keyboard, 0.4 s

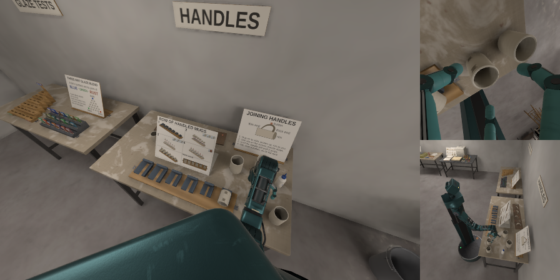R 246 734 289, 17 91 -37, 22 -40 -89, 99, tips 0 -58 152, 50 29 152, -50 29 152. Base. Head 70 48. Camera 884, 0 74 67, 100 0 0

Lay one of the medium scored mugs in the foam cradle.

> a8 f10 s20 i3 e19 j3
